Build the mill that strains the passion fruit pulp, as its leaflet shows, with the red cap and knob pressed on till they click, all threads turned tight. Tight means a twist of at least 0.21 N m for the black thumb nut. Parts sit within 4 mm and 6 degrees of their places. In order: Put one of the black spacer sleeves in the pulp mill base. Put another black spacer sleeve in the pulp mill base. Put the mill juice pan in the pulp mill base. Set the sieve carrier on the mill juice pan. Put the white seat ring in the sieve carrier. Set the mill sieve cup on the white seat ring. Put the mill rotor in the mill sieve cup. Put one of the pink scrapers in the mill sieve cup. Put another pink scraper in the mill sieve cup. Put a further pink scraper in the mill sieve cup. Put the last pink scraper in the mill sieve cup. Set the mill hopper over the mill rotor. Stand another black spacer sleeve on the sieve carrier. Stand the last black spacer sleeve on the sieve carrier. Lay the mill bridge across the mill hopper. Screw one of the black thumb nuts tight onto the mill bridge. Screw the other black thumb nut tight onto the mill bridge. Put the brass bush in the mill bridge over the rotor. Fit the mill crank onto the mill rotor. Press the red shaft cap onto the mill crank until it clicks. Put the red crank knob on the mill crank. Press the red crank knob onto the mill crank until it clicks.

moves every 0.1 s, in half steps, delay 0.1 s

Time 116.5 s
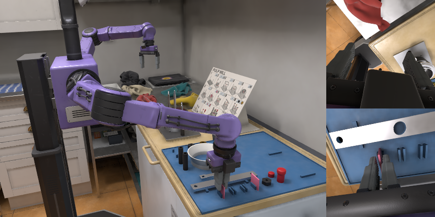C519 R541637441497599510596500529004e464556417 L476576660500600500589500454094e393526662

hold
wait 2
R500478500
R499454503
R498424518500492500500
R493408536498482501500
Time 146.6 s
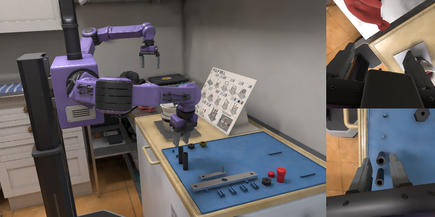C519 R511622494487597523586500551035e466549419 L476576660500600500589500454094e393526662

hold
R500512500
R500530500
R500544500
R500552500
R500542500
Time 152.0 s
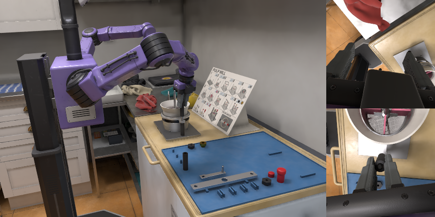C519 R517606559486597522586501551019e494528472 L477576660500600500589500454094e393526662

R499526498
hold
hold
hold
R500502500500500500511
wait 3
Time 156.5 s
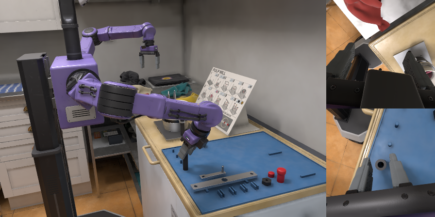C519 R514630483465587535571500571034e468553420 L477576660500600500589500454094e393526662

hold
hold
hold
hold
R500498500500500500466
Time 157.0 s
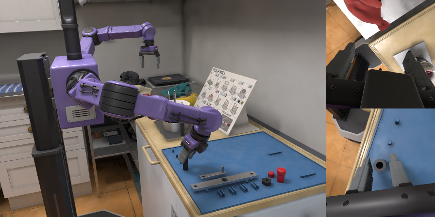C519 R514633483465587535571500571034e469553420 L476576660500600500589500454094e393526662

hold
hold
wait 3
R500478500
R499452503
R498418513502504499500
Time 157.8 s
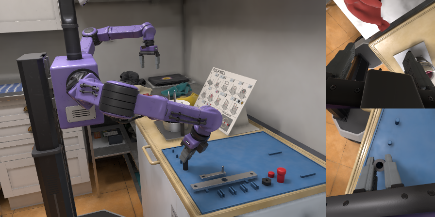C519 R514632483465587535571500571019e469553420 L477576660500600500589500454094e393526662

R497396528500508500500
R495388554501512502500
R494390576501514502500
R492400598501514502500
R492410611500514500500
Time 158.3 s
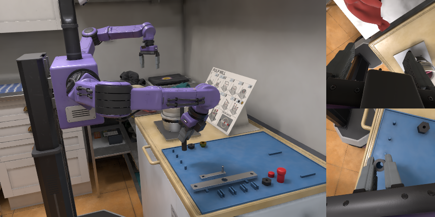C519 R514612490467587537575500566019e467551419 L476576660500600500589500454094e393526662

R490420620500514500500
R488426625502516499500
R487434629502516499500
R488440631502516499500
R489446635503514501500
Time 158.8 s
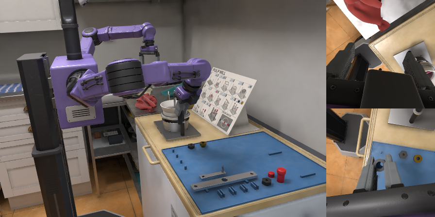C519 R512595515471587540581500558019e475539428 L476576660500600500589500454094e393526662

R490450637503514501500e543444581
R489454639504516501500e539448588
R489458639504516499500
R489462639502516499500
R488464642502516499500
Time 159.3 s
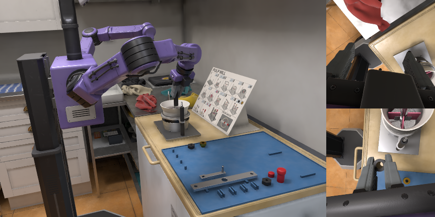C519 R509585543475587543587501549019e483527446 L477576660500600500589500454094e393526662

R488468644502516499500
R488472644502516499500
R488478644502514499500
R489484646504514499500e508484622
R489492646504514499500
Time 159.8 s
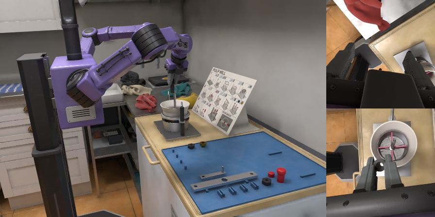C519 R506578572480587545592501540019e489521469 L476576660500600500589500454094e393526662

R490500643504516499500
R491514634502516499500
R492528619502514499500
R494538587501510497500
R498540556503508497500
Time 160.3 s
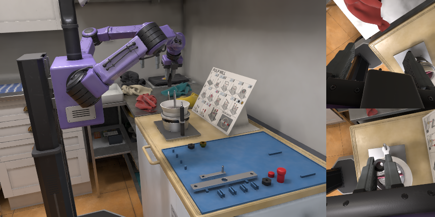C519 R504579601484587547595501530019e489522495 L476576660500600500589500454094e393526662

R500530525
hold
R503506501
hold
hold
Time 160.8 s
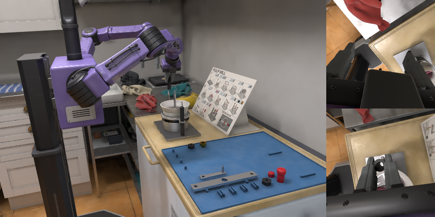C519 R503585608487586548596499527019e489524501 L477576660500600500589500454094e393526662

hold
R496506512498500501500
R493512523
R493518523
R495520516
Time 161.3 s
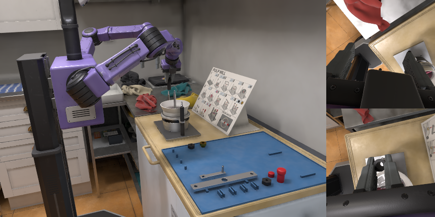C519 R503586609487587548596500527019e488525503 L476576660500600500589500454094e393526662

R498524507e501506508
R498528501e502506506
R499530498e503508503
R500530500e505510502
R502538499e508514504
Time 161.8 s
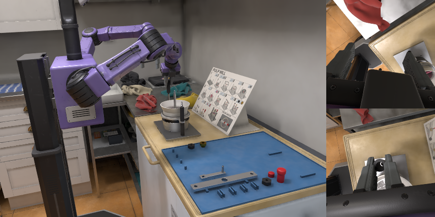C519 R502591611487587548596500527019e489527505 L476576660500600500589500454094e393526662

R500548500e508520506
R499562498e511526507
R500570500e511530507
R500572500e511532509
R500570500e510532509
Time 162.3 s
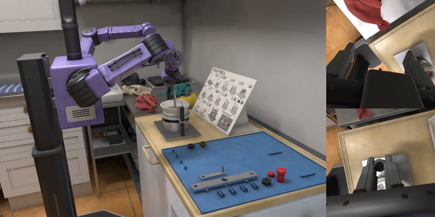C519 R502603611487587548596500527019e491533507 L476576660500600500589500454094e393526662

R499556498e507524508
R499540498
R499522498
hold
R500504500
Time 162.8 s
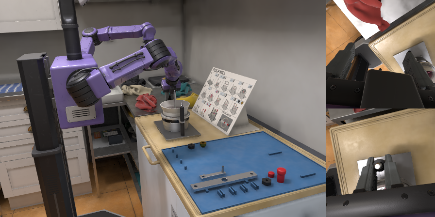C519 R502612611487587548596500527019e492536508 L477576660500600500589500454094e393526662

hold
hold
R500504500501500502511
hold
hold
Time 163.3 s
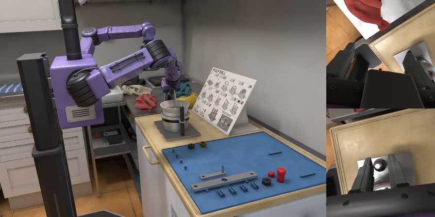C519 R502613611486587548596500527030e492536508 L476576660500600500589500454094e393526662

hold
hold
hold
R500478500500500500514
R502454499497502499500
R503428490497508499500
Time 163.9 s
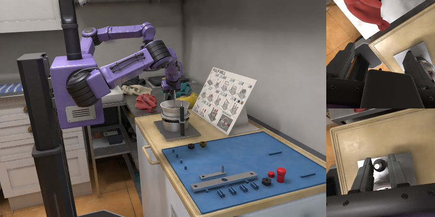C519 R502612611486586548596501527035e492537508 L476576660500600500589500454094e393526662

R507414477495514498500
R514416449493522498500
R524426422491528499500e477422438
R531446394489532499500
R537464375487534500500
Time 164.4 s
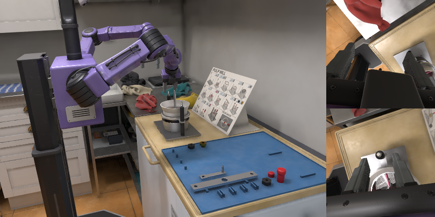C519 R505597605493588546599500516044e489525501 L476576660500600500589500454094e393526662

R538482364485536501500
R538494360485536501500
R538506358486536503500e472460412
R538512358486536503500
R538518358486536503500
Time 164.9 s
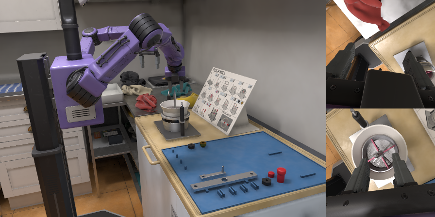C519 R513592578504592539600500491044e484513481 L476576660500600500589500454094e393526662

R538522358486536503500
R538526358487538505500e470484430
R538528358487538505500
R536530359487538505500
R534534359487536505500
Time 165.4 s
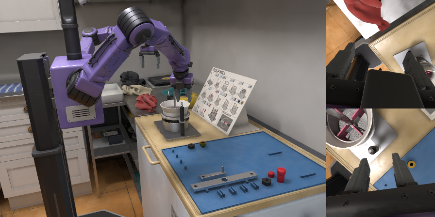C519 R521596548511595529594501465044e478509465 L476576660500600500589500454094e393526662

R534536359487536506500e476500449
R535538361487536506500
R535540361488536508500
R535544361488536508500
R533546362488536508500
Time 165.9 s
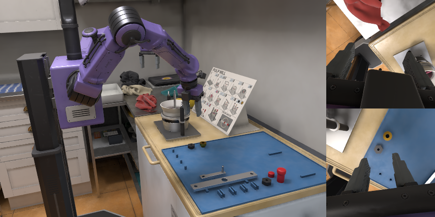C519 R528603520513597519581501442044e473509453 L476576660500600500589500454094e393526662

R533548364488536508500e493512473
R533548364488538508500
R532550364489538510500
R532554366491538510500
R530558367491536511500
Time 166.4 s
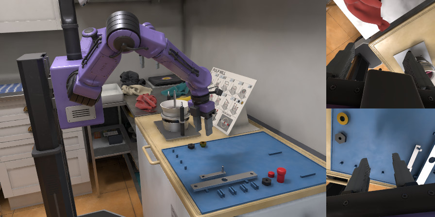C519 R535613492510599509563501423044e472513446 L476576660500600500589500454094e393526662

R531562369491536511500e519534481
R528566372491536511500e525538485
R527570381493534509500e528544488
R523574395494532508500e530550490
R517568420494526508500
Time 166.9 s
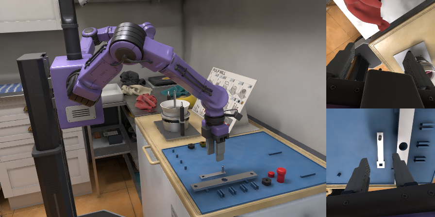C519 R542625466503600502541501409044e476521441 L476576660500600500589500454094e393526662

R510556448496520506500
R505536473497512503500
hold
hold
hold
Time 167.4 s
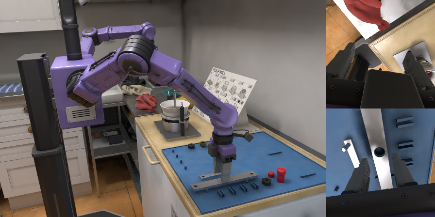C519 R544636455499600500528500404044e481528441 L477576660500600500589500454094e393526662

hold
R500514500
R503530501
R503540501501500497500
R503538501
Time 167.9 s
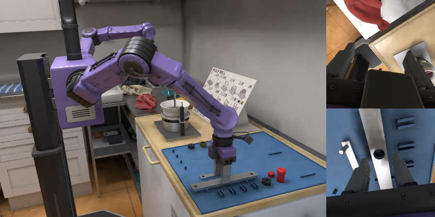C519 R544639455499600499528500404044e481529441 L476576660500600500589500454094e393526662

R500526500
hold
hold
hold
R500500500500500500460
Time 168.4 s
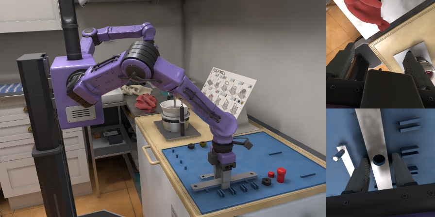C519 R544643455500600500528500404044e483532441 L476576660500600500589500454094e393526662

R500500500500500500460
R500500500500500500471
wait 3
R499478503500496500500
R498454507500492500500
R495432523500486500500
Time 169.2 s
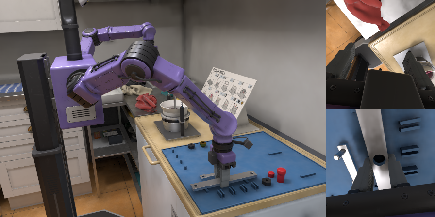C519 R544642455500600500529500404030e483532441 L477576660500600500589500454094e393526662

R488426546500478500500
R481438579500470500500e488452525
R475454600500466500500
R476474597500470500500
R479488579501476502500
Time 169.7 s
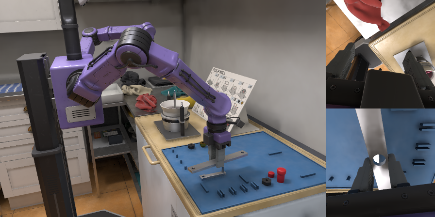C519 R541629468501600500546500411030e479523443 L476576660500600500589500454094e393526662

R487496549501486502500
hold
hold
hold
R498498501
hold
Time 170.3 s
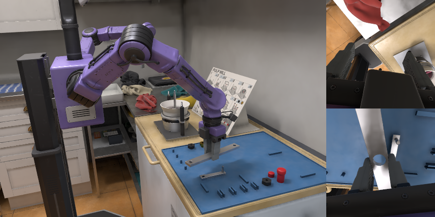C519 R539629476500600500553500415030e480521447 L477576660500600500589500454094e393526662

B500500505
B500500519
R501498502 L498500501 B500500537
B500500549
R500496506 L496502506 B500500550
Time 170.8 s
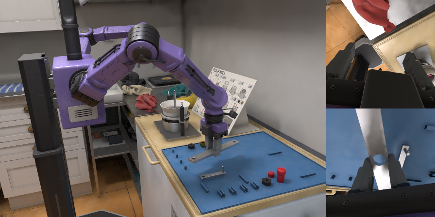C519 R543629486500600500559500419030e484521451 L468576665500600500592500461094e386526662

B500500539
B500500521
R501500496 L502498495
R500502494
hold
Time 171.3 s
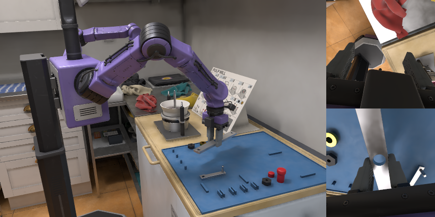C519 R546629501500600500567500425030e493521463 L454576672500600500595500470094e371527660

hold
hold
hold
hold
R498478505500494500500
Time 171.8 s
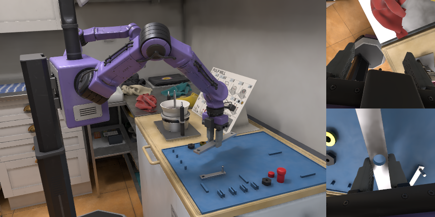C519 R546629501500600500566500425030e493521462 L455576672500600500595500469094e372526660

R493454515500486500500
R483428537500474500500
R474414560500466500500
R465412582500460500500
R457416597500458500500
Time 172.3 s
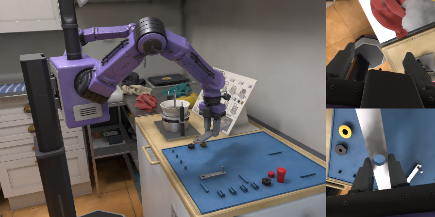C519 R543617507500600500577500436030e490517462 L455576672500600500595500469094e372526660

R452424607500456500500e485464541
R452432612500456500500e487468549
R451438614501456502500e492472556
R449444617501456502500
R448448619501456502500
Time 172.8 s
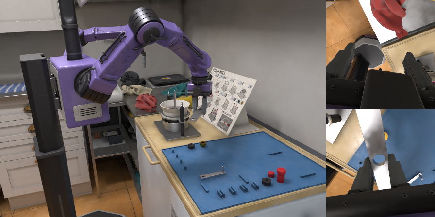C519 R533601532500600499594500466030e486509473 L455576672500600500595500469094e372526660

R446452620502456499500
R447454622502456499500
R445458623502456499500e498492575
R446462625501456502500e496496582
R446466625501458502500e496500586
